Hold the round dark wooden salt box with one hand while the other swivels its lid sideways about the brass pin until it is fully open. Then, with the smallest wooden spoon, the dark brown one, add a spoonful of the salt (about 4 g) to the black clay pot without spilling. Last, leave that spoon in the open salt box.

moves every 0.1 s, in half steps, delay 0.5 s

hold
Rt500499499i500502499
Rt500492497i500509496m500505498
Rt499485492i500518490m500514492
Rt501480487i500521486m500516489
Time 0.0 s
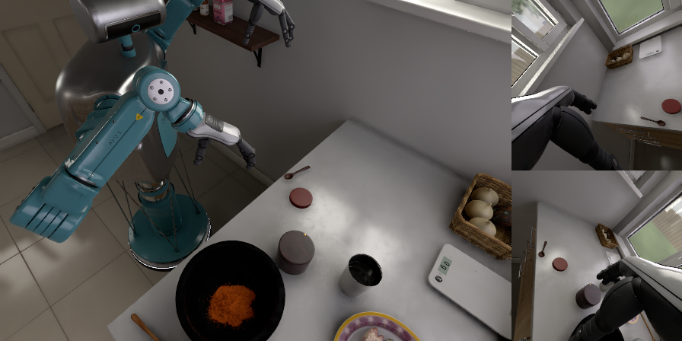C549 R490612357500600500600500505096t515488623i521606624m504606625e420604316 L514579440500600500400500495096t515512623i521394624m504394625e458564496

Rt501483487i500517488m500515488
Rt500490490i500510490m500509492
Ri500505494m500508494
Rm500505496
hold
Lt507496501i500497499m500499500
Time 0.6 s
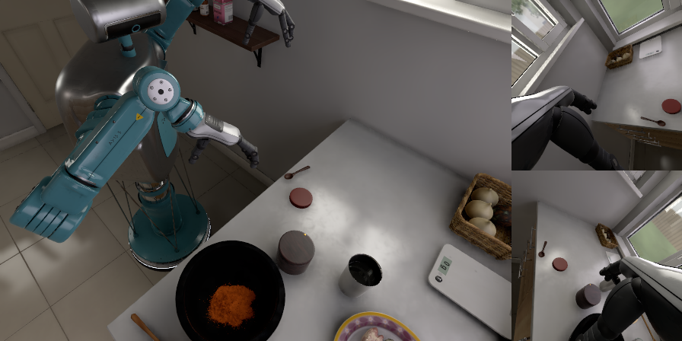C549 R490612357500600500600500505096t515474616i521620617m504618619e420604316 L514579440500600500400500495096t515512623i521394624m504394625e458564496

Lt537474501i501491496m500491499
Lt558443487i503475486m500478495
Lt550418467i505470479m500461483
Lt510412453i504472478m500465479
Lt485438464
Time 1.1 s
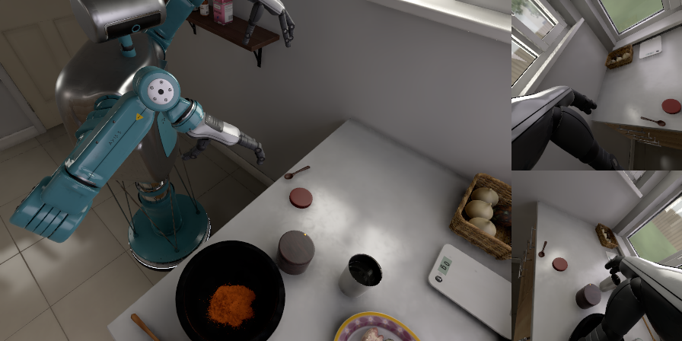C549 R490612357500600500600500505096t515464606i521630607m504630608e420604316 L514579440500600500400500495096t515512623i521394624m504394625e458564496

Li501495495m500491491
Lt490491495i499503503m500498499
Lt495505505i493527520m500520515
Lt492520511i490559527m500575519
Lt482534510i493579519m501601485
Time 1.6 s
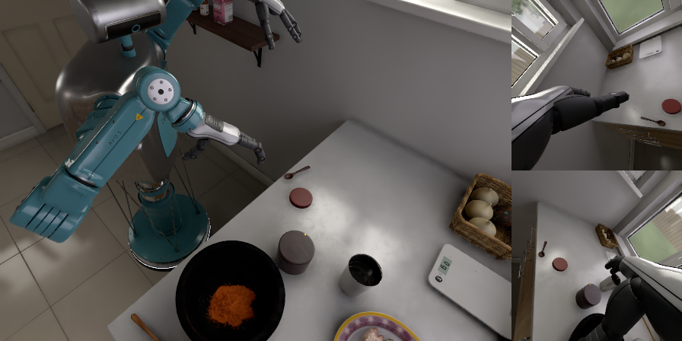C549 R490612357500600500600500505096t515464606i521630607m504630608e420604316 L514579440500600500400500495055t579431595i525365607m504356611e458564496

Lt471543500i498562506m502580455
Lt471538493m501535454
Lt482523494i500510498
Lt490510496i500503499m501501493
Ri500499501m500499501 Li500503499
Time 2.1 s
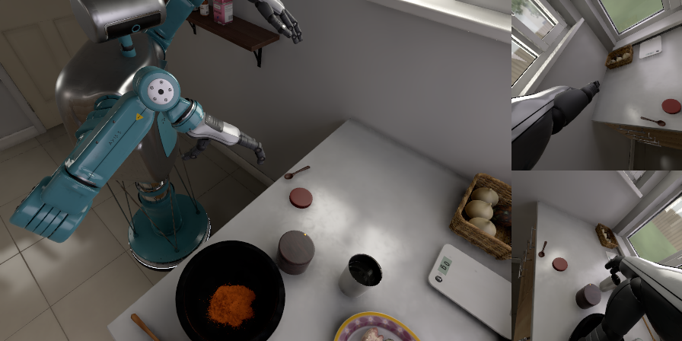C549 R490612357500600500600500505096t515464606i521630607m504630608e420604316 L514579440500600500400500495010t557407584i519386620m504377622e458564496

R503504498502502499500t500504505i500494505m500495505 L500504497t497502499i501505498
R509508496503504498500 L502512493497504500500
R518516491506508495500t500504504m500495504 L504518489496506498500i500504499
R528526487510514493500t500502500i500498501m500499500 L506520491496506498500i500503499
R536536481513520488500t500506503i500495503m500497501 L508524487495506496500
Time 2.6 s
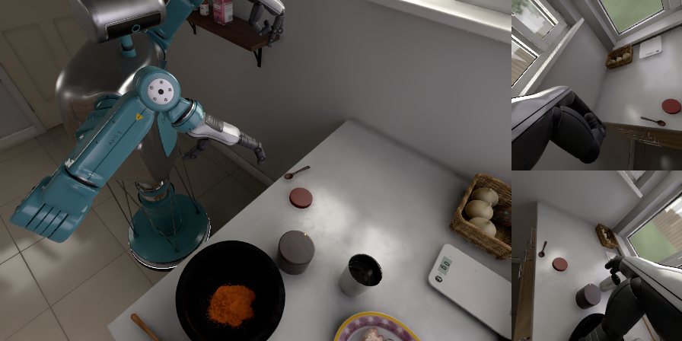C549 R490612357500600500600500505096t515464606i521630607m504630608e420604316 L514579440500600500400500495000t524453582i517447626m506456575e458564496

R543544478516524485500t500501500i500499500m500499500 L510534480492510496500i500499500
R548548477518528484500t500503501i500497501m500498501 L512540479491512494500
R549548478517528482500t500506504i500495503m500496502 L513542480491512494500
R547546482516528481500t500507505 L513542478491514494500
R545546486514528482500t500506504i500496502 L514542475491514494500
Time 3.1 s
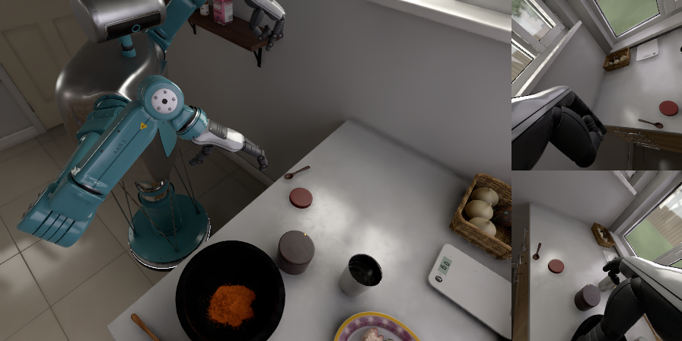C549 R494615355503600504600497498096t515468611i521624612m504625613e421609315 L515582438501600498400501499000t521455581i517453624m506456574e460565498

R544544489513530480500t500494497i500506497m500504499 L514544475489514496500e518518517
R541542492513530480500 L514546475489514496500e518520517
R538542497512528479500 L512546476491514494500
R536540498512528479500t500497498 L514546475491514494500
R532538503510530477500 L516546475491514494500
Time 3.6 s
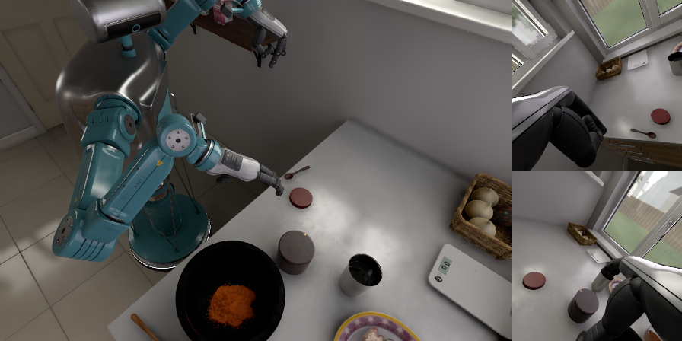C549 R507627350521596517595484473096t515476615i521618616m504621615e425629315 L518592432505599490401506509000t521455581i517452624m506456574e465569504

R529536506510530477500 L515546476491514494500
R526536508509528478500 L514544475491514494500
R523534510506528478500e514540519 L514544475491512494500
R517532512506530478500e518544524 L515546474491512494500
R514530515508530477500e521552532 L515546474491512494500
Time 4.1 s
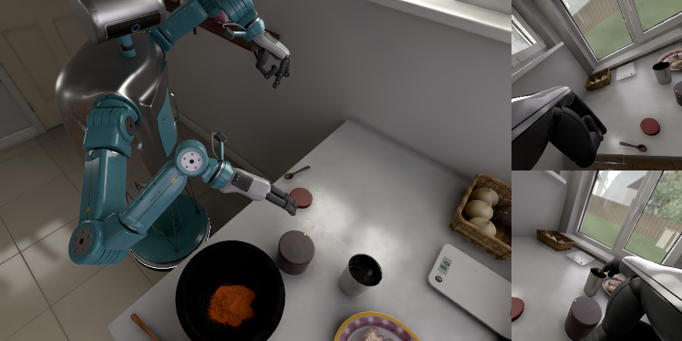C549 R518638349542588520581474447096t515470613i521623613m504624614e426642318 L522604425508598481403512521000t521455581i517452624m506456574e470576508

R512530516508530477500 L514544475491512494500
R509532516506530478500 L514544475492510496500
R506530515506530478500 L515546474492508496500e513530490
R502532513506530478500 L515546474492508496500e512530489
R500532513506530478500 L515544474493508498500e511530484
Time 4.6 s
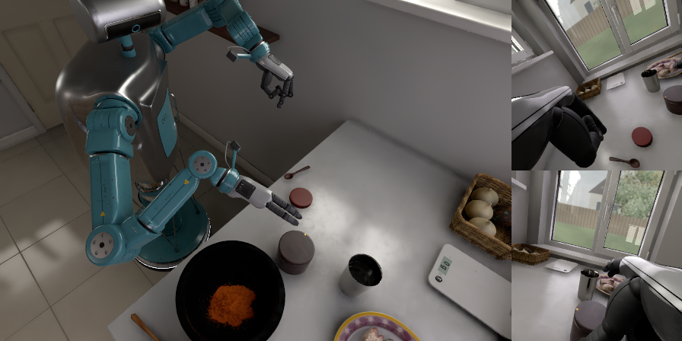C549 R526647351563577512557465426096t515469612i521623613m504625614e429653323 L526616418510596472407519531000t521455581i517452624m506456574e476584509

R497534512507530480500 L514546475493508498500
R496534511509530478500 L512544473495506496500
R494536509509530478500 L514546475495506496500
R494536505509530478500 L515544474495506496500e510548483
R492538503509530478500 L515544474495504496500e510558480
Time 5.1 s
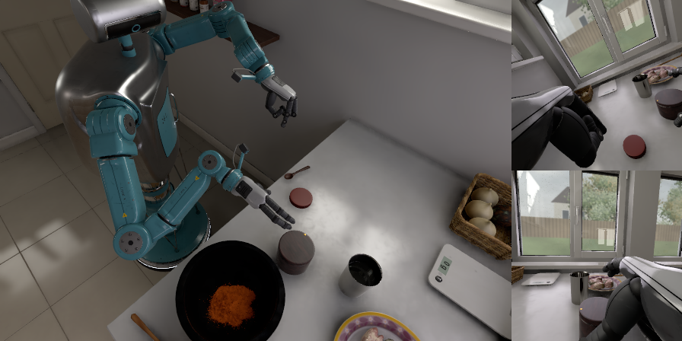C549 R528655354579561498527462412096t515469612i521623613m504625614e433668335 L530628411511593464411525538000t521455581i517452624m506456574e479593507

R491540502510528480500 L514544472496504498500e508566477
R493542500512528479500 L512546473494504499500
R492542496513528478500 L514544475496502498500
R492544496513528478500e494528559 L512540476496502498500
R491544492514528479500e492528569 L511538474
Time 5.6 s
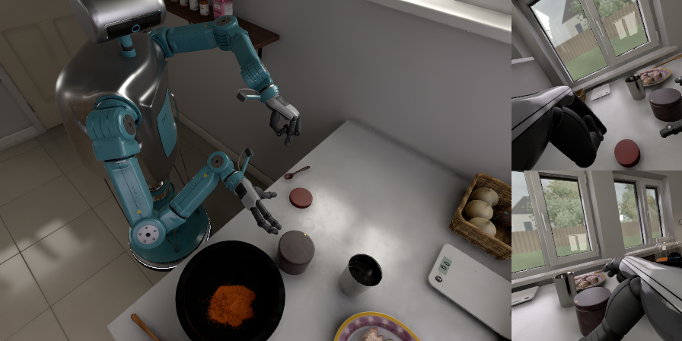C549 R527663356586546479495467406096t515469612i521623613m504625614e434680350 L534640404511591459414529542000t521455581i517452624m506456574e482603503

R493546490513526480500e491524572 L510540477496500498500
R493540490511524482500e495516556 L511532482
R493536490511520484500 L508524487
R497526492509514488500 L504516489
R498518494506510491500 L503516490
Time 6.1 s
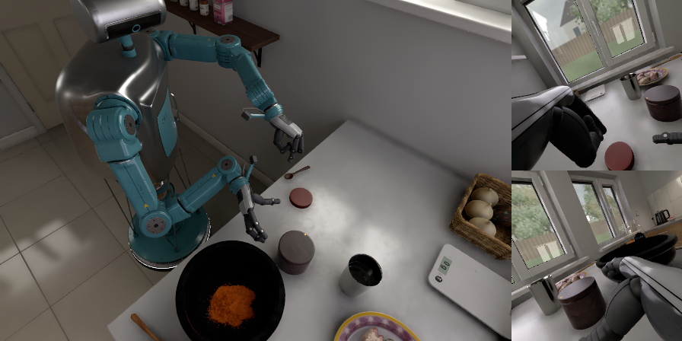C549 R525674355586532461466481408096t515469612i521623613m504625614e434687363 L537651397511589456416532543000t521455581i517452624m506456574e483616496

R498508497 L504512492499502498500e497518492
R499502498502502499500
L500502500498500501500
hold
hold
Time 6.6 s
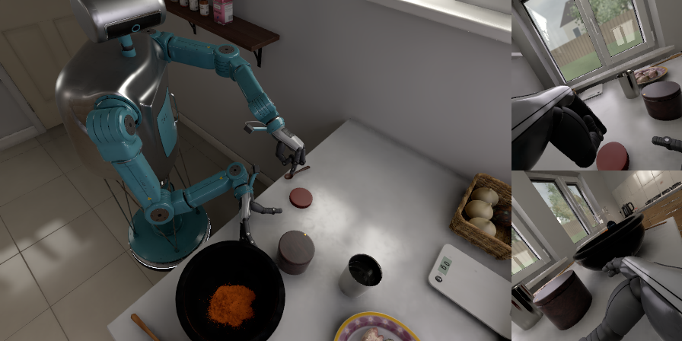C549 R523683352582524448447498415096t515469612i521623613m504625614e433691376 L540659392512588454416534543000t521455581i517452624m506456574e481621490

R507502492500496500500
R517502480500490500500
R529502466500482500500
R538504454500476500500
R543504450500472500500
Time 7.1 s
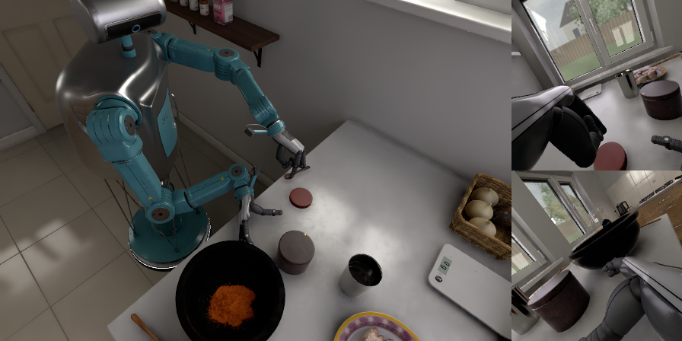C549 R523684352581523446444500417096t515469612i521623613m504625614e433691377 L540660391512588453416534543000t521455581i517452624m506456574e481623489

R543504448500472500500
R543504450500474500500e496478441
R540504453500476500500
R531502462500480500500
R521502474500486500500 L500500500
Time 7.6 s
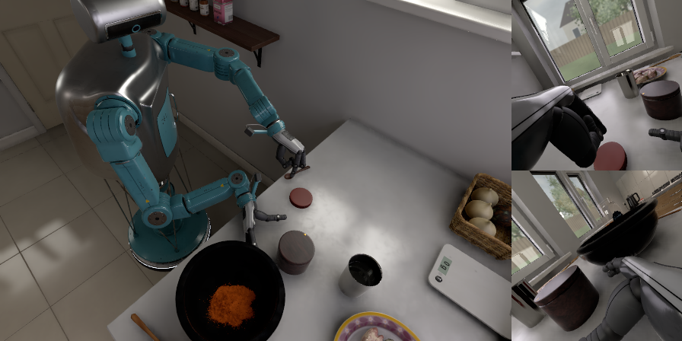C549 R529685346587523456454500411096t515469612i521623613m504625614e432690370 L540660391512588453416534543000t521455581i517452624m506456574e481623489

R510502487
R505500496500498500500
hold
hold
Ri500499501m500499501
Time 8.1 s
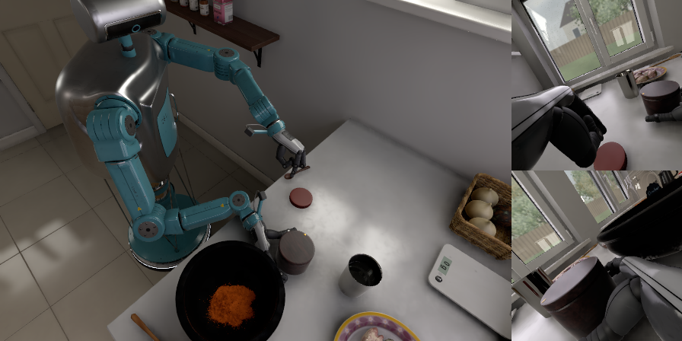C549 R540686334594523476475500403096t515469612i521623613m504625614e432685357 L540660391512588453416534543000t521455581i517452624m506456574e481623489

Rt500505503i500495504m500494504
hold
Ri500494504m500494504
Rt500497498i500494504m500495503
Ri500494504m500495504
Ri500495503m500495503
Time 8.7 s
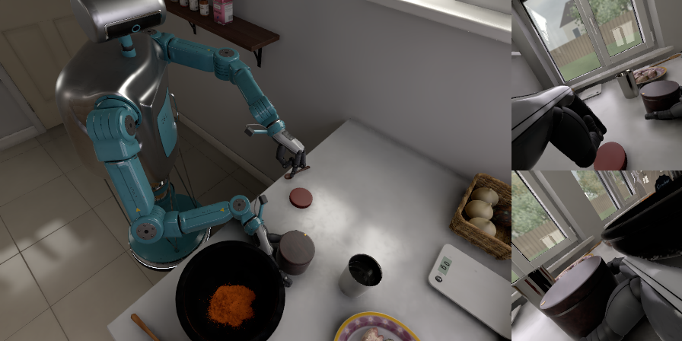C549 R541686333595523479478500402096t515469612i521623613m504624614e432684355 L540660391512588453416534543000t521455581i517452624m506456574e481623489

Ri500494503m500495503
Rt500499499i500494503m500495503
Ri500495503m500495503
Ri500496502m500495502
Rt500499499i500496502m500495501
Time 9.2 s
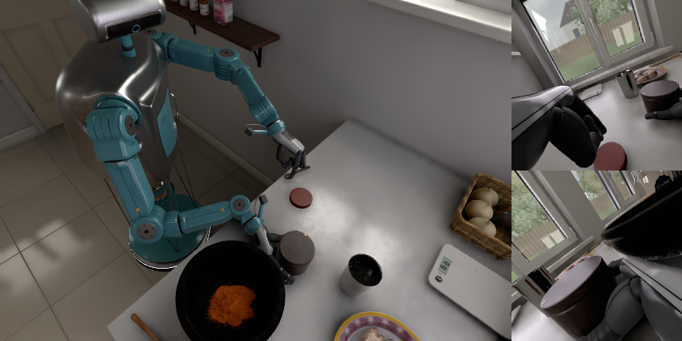C549 R541686333595523479478500402096t515470612i521614620m504615621e432684355 L540660391512588453416534543000t521455581i517452624m506456574e481623489

Ri500496502m500495501
Ri500501500
Rm500494500
Rt500499500
R500500500m500495500
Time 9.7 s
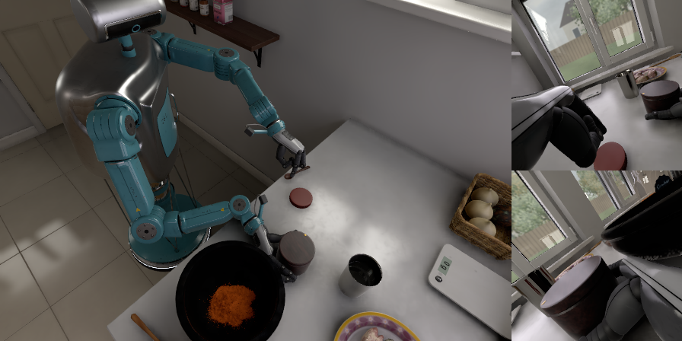C549 R541686333595523479478500402096t515469611i521606624m504607625e432684355 L540660391512588453416534543000t521455581i517452624m506456574e481623489

Rm500495500
Rm500495500
Ri500499501m500499500
Rt500508504i500492502m500497500
Rt501516508i500486504m500493500
Rt501521510i500483504m500491500
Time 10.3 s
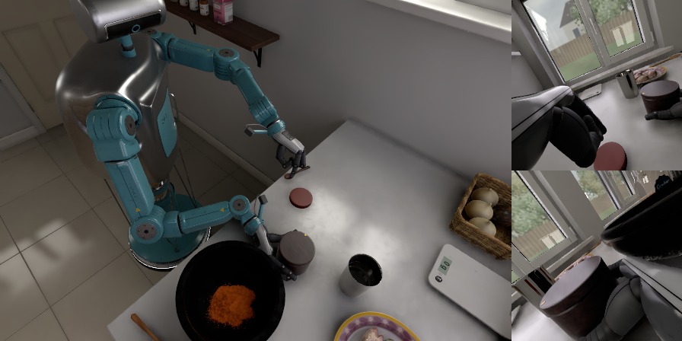C549 R541686333595523479478500402096t515467611i521607624m504598625e432684355 L540660391512588453416534543000t521455581i517452624m506456574e481623489

R501500502
Rt501518506i499484501m500487499
Rt500516505i499483501m500487499
Rt499516504i499483501
Ri500484501
R500500500501498502500t499515503i500484501
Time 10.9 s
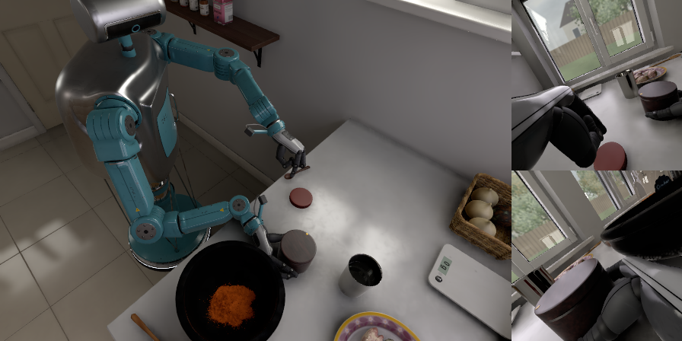C549 R541686333595523479478500402096t515481619i521596627m504591625e431684355 L540660391512588453416534543000t521455581i517452624m506456574e481623489

R498500504501496502500t498514503i500484501
R497500510500492500500i499483501
R496500515502490499500t498513503i499483501m500487499
R494500525503484500500i499483501
R491500534501478502500t498512502i500483501e469506498
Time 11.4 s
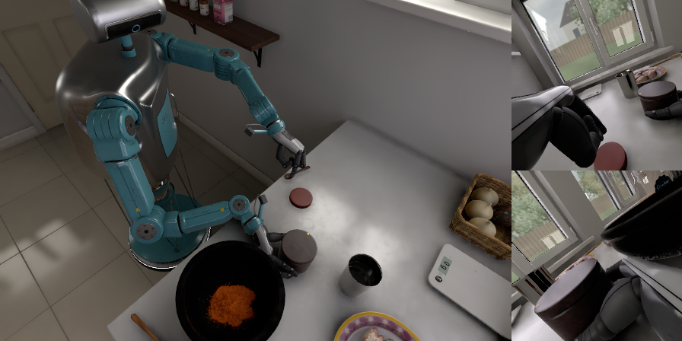C549 R541686333595523479478500402096t516482620i521597627m504591626e431684355 L540660391512588453416534543000t521455581i517452624m506456574e481623489

R488500541500472500500e460504497
R488500547500468500500i500483501m500485499
R486500551501466502500e458494481
R485500554501464502500e459498488 L500500500
R485500554502464499500e461492482
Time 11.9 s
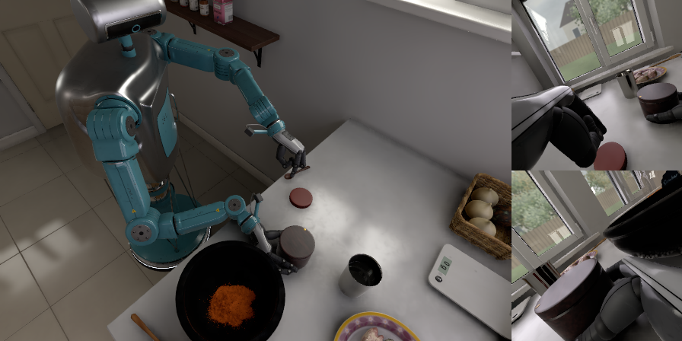C549 R540686337597523489488500401096t515482620i521597627m504592626e428684354 L540660391512588453416534543000t521455581i517452624m506456574e481623489

R485500554502464499500
R487500552500464500500
R488500554500462500500
R488500554500462500500
R488500554500464500500e489480476
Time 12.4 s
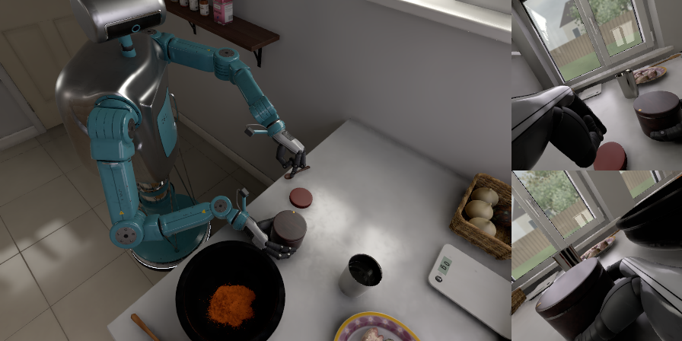C549 R537686351596523517518500402094t515484621i521593627m504593626e418684351 L540660391512588453416534543000t521455581i517452624m506456574e481623489

R490500550500468500500e493484480
R490500543500472500500e499482478
R492500533500476500500e502480479
R495500526501482502500e504486485
R497500520501488502500e504490489
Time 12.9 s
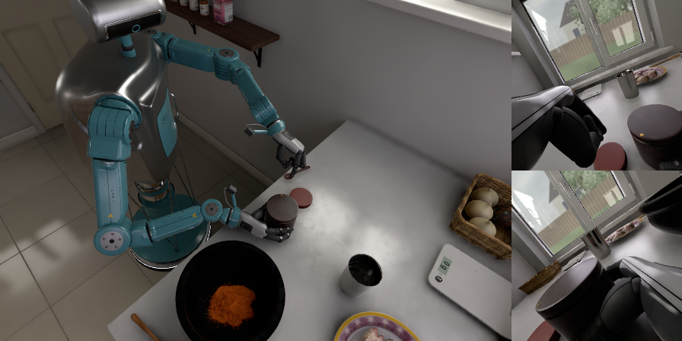C549 R533686366585523548549500413094t515484621i521593627m504593626e412679343 L540660391512588453416534543000t521455581i517452624m506456574e481623489

R498500514500492500500
hold
hold
hold
hold
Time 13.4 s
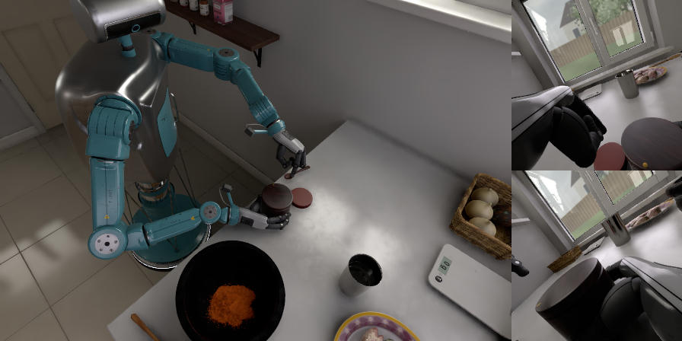C549 R530686376572523565567500426094t515484621i521593627m504593626e412674338 L540660391512588453416534543000t521455581i517452624m506456574e481623489

hold
L500504500
L502526499
L504548499
L503554498
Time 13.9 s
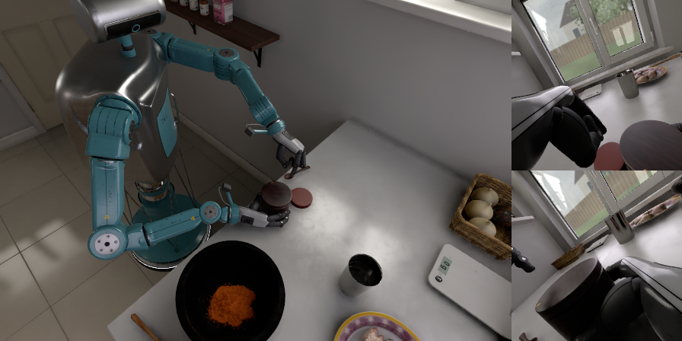C549 R530686378571523567569500428094t515484620i521593627m504593626e412674337 L540660391512588453416534543000t521455581i517452624m506456574e481623489

L503546498
L500526490e491524484
L497510480e489518476
L494502475
L494500475
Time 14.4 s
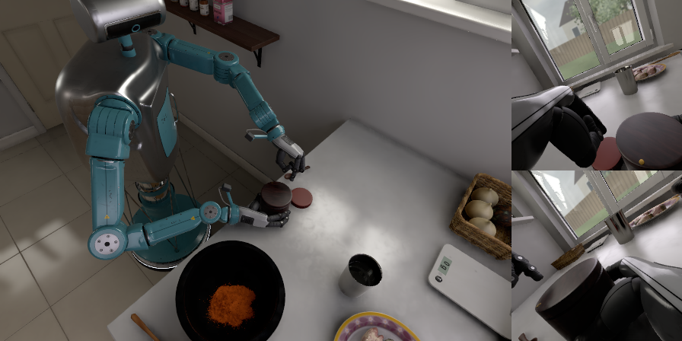C549 R530686377571523567569500427094t515484620i521593627m504593626e412674337 L541667391512588453416534543000t521455581i517452624m506456574e481626488

L491498474i499496502
L487498472
R501500502 L481500472i501504499
L481500474i502510497
L483500480
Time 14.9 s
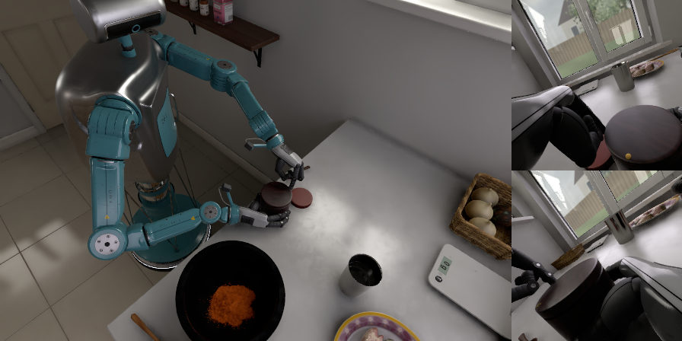C549 R530686377571523567569500427094t515484620i521593627m504593626e412674337 L540672387512588454416534543000t521455581i517451624m506456574e478632484

hold
Li499500500
Li499498501
hold
hold
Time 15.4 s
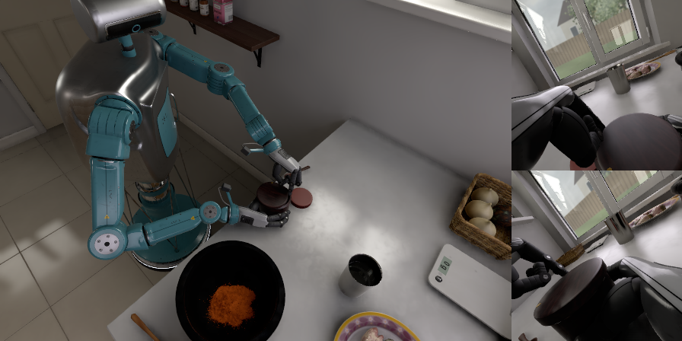C549 R530686377571523567569500427094t515484620i521593627m504592626e412674337 L537671381512588453416534543000t521455581i517451625m506456574e476632478

L494500499500502503500
L486500498498506507500
L476500495497508510500
L467500492497508510500
L458500491496508508500
L454500492495508506500
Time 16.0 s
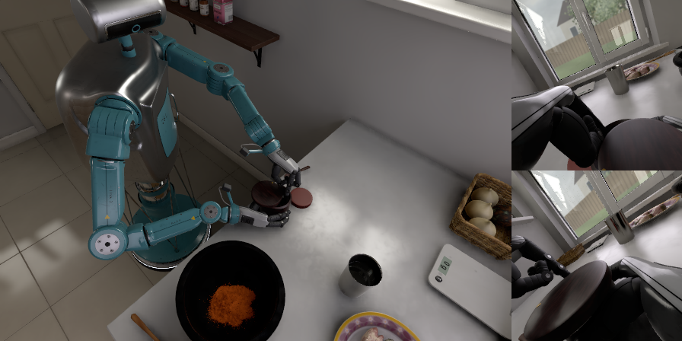C549 R530686377571523567569500427094t515484620i521593627m504592626e412674337 L537671381512588453416534543000t521455581i517453624m506456574e476632478

R499500498 L451502494494506505500e508508524
R500500493500502500500 L445502496494504502500
R501500474500514500500 L444502492494502499500
R505500454500526500500 L449502488493500498500
R507500440500532500500 L466500491493500498500
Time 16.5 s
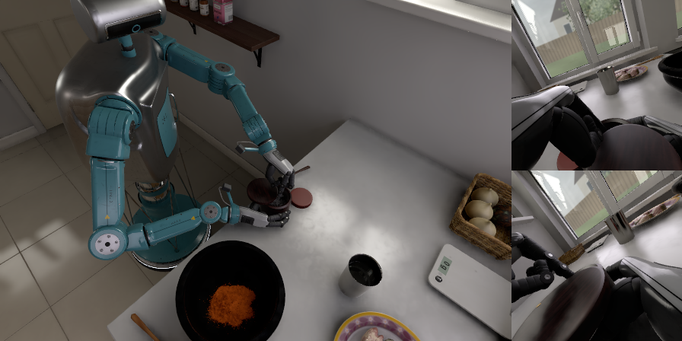C549 R530686377571523567569500427094t515484620i521593627m504592626e412674337 L530671379503587451417529547000t521455581i517452624m506456574e477633480

R508500437500536500500e496522525 L482502499495500496500
R506500438500536500500 L500502507495500494500
R507500440500534500500 L513504510495498494500
R507500442501532502500 L530504513495498494500
R508500447500530500500 L541504512495498494500
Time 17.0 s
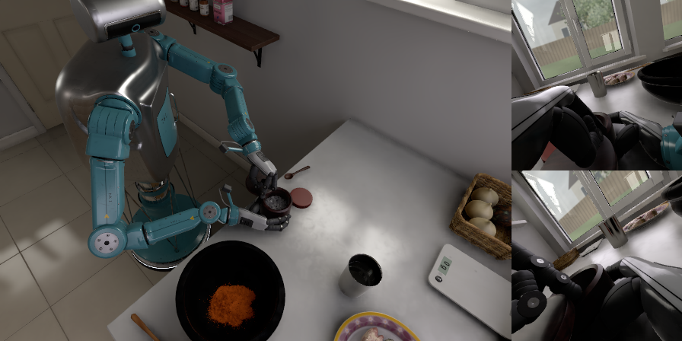C549 R530686372577523560562500421094t515484620i521593627m504592626e411676339 L516672377501584446418531548000t521455581i517453624m506456574e478637486

R507500452502528499500 L548502504495498494500
R506500455500526500500e517514522 L548500491495496494500e496490478
R505500456500526500500e520510517 L542500476496496491500
R506500458500524500500 L535500466494496489500
R504500469500518500500 L521502472493494488500
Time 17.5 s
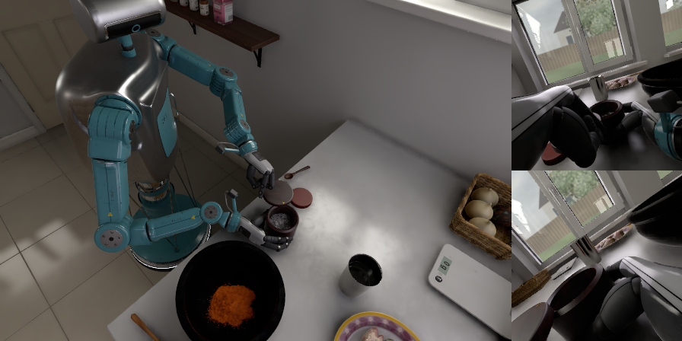C549 R533686355591523534535500406094t515484620i521593627m504592626e411682347 L517672378505581442419538546000t521456581i517453624m506456574e477642488

R503500480500510500500 L511502482494494489500
L499500488
R500500497500502500500 L491500492498498497500
hold
hold
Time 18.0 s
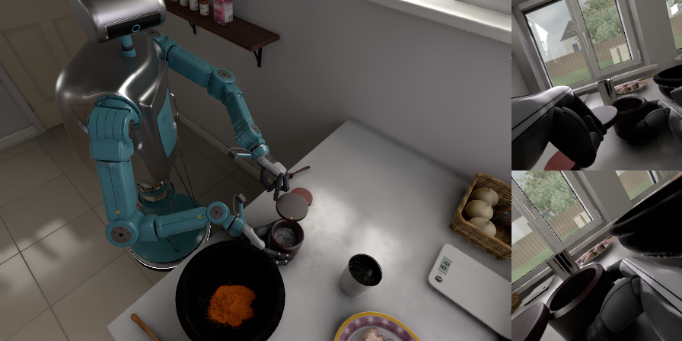C549 R535686343597523511512500401094t515484620i521593627m504592626e415685353 L529672375513578439421545542000t521456581i517453624m506456574e475641481

hold
hold
hold
Rt503508503i499489501m500488500
Rt499503501i500496500m500496500
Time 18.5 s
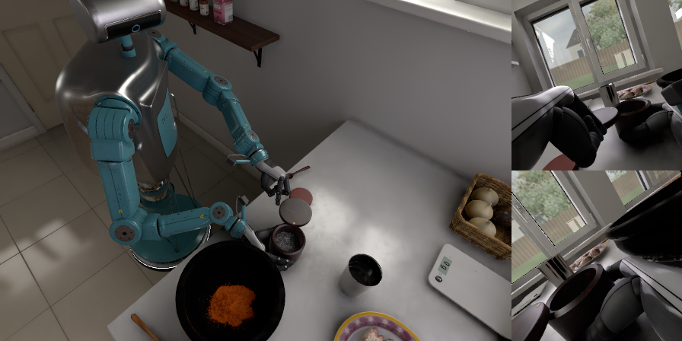C549 R535686340597523506507499400094t515484620i521593627m504592626e417686355 L529672372519575437423551538000t521456581i517453624m506456574e472645478

Rt500500499i500501500m500501500
Rt499499499i500501500m500501500
Rt500498499i500500501m500501500
Rt500498499i500500501m500502500
Rt500496498i500507499m500507500
Rt502489493i500518492m500518496
Rt500484484i500528483m500522491
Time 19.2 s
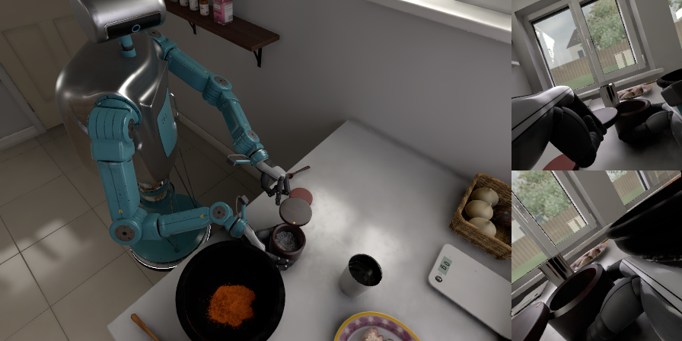C549 R535686340597523507507499400096t516482620i521594627m504594626e416686355 L529672372519575437423551538000t521456581i517453624m506456574e472645478

Rt498488489i500523486m500521489
Rt499495494i500512491m500513491
Rt500498498i500503497m500507495
Rt501499500
hold
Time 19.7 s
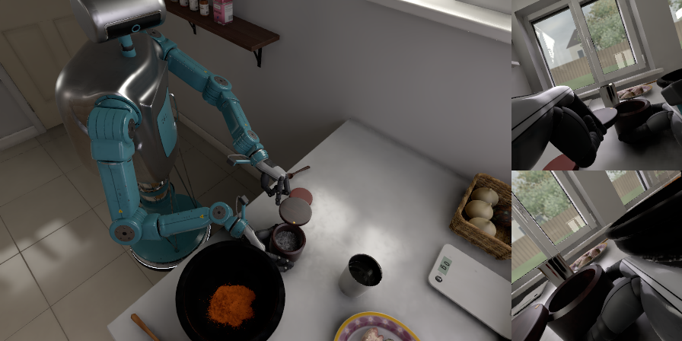C549 R535686340597523507507500400096t516475617i521602625m504602626e416686355 L529672372519575437423551538000t521456581i517453624m506456574e472645478

Rt500501501
Rt500502502
Rt500503503
Rt500503504
Rt499503503 L498496501
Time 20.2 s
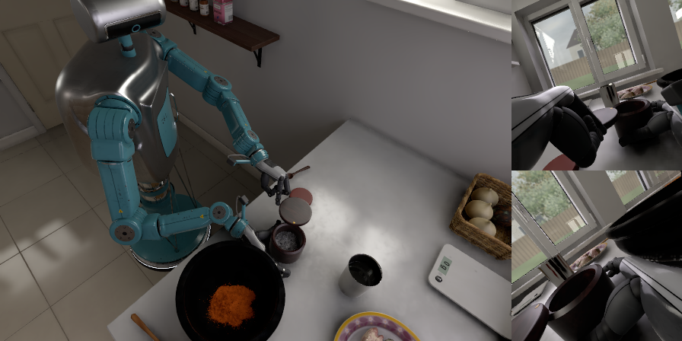C549 R535686340597523507507500400096t515463606i521623612m504624614e417686355 L529672372519575437423551538000t521456581i517453624m506456574e472645478

Rt500503502 L492482503
Rt500502501 L487464510e520478523
L485444524e531466544
L485436544497500500500e534470562
R493500508501506502500t500501501 L481452572493500500500
R485498516501512502500 L478474594490500500500
R476496531500520507500 L478488607490500500500
R468494537500524513500 L479490608490500500500
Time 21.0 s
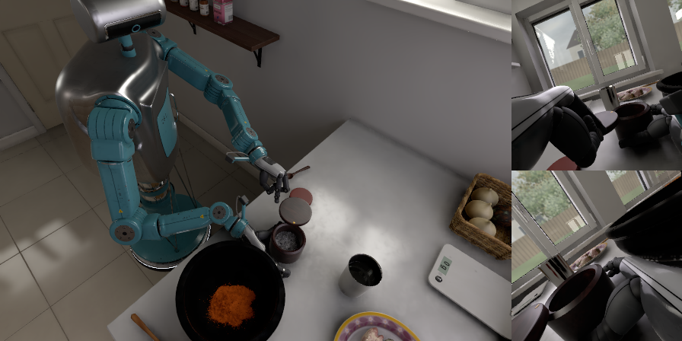C549 R536686340597523507507500400096t515468611i521623612m504624613e417686355 L528669373519575437423551538000t521456581i517453624m506456574e474643480

R466490538500526517500 L478490607492502499500
R468488537503526520500e525514546 L478490607492502499500
R471486534506524525500e534510542 L478490607492500499500
R474484532506522528500e541508542 L478492607493500500500
R477484530507518530500e547504540 L475492606494500499500
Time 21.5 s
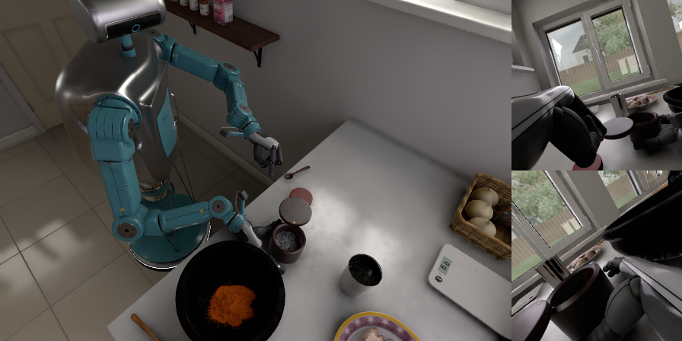C549 R532686343597525499499500400096t515470612i521624612m504624613e416689360 L522658392520571432423554534000t521456581i517453624m506456574e480644504

R481484524509516528500e551496522 L475490606
R484486519508514524500e548492504 L476490605497500500500
R488490514506510518500e538492501 L478490607497500500500
R493496508503506510500 L478490607497500500500
L476488605497500500500
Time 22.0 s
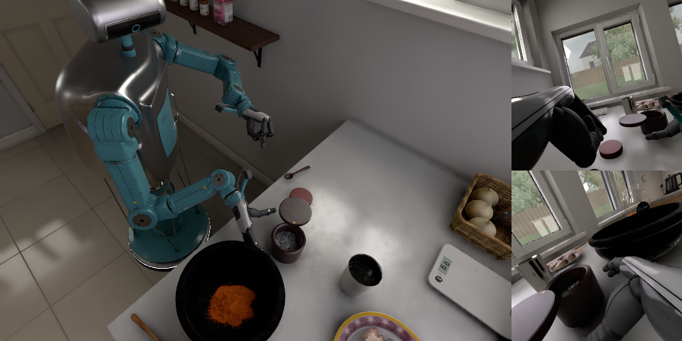C549 R524683352587544479477500403096t515470612i521624612m504624613e423692372 L516655420520566427423557530000t521456581i517453624m506456574e474649533

R500500500 L479488598
L480490590498500501500
L486494568
L491496544
L496498521
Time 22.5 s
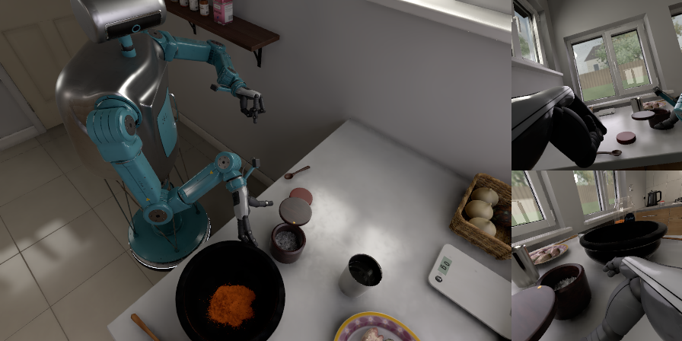C549 R519681356575561473466500406096t515470612i521624612m504624613e433691375 L509651448522563426424559528000t521456581i517453624m506456574e459645559

hold
hold
L502500499499500498500
hold
L500500500
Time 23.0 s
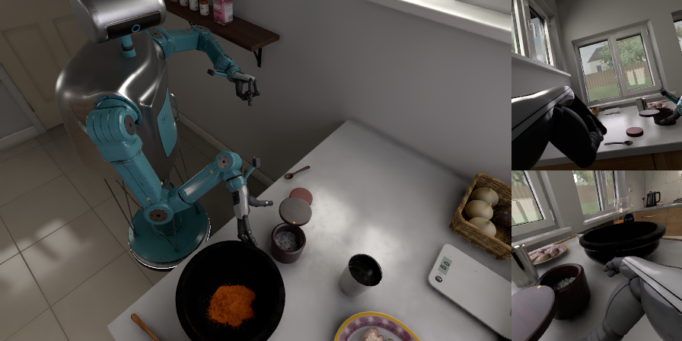C549 R519681356575561473466500406096t515470612i521624612m504624613e433691376 L504649468522562425424559527000t521456581i517453624m506456574e442637575

hold
Rt500501501i499498502m500493502
Rt503506505i497492507m500463503
Rt499513508i495487509m501432485
Rt500515509i495486509m502434466
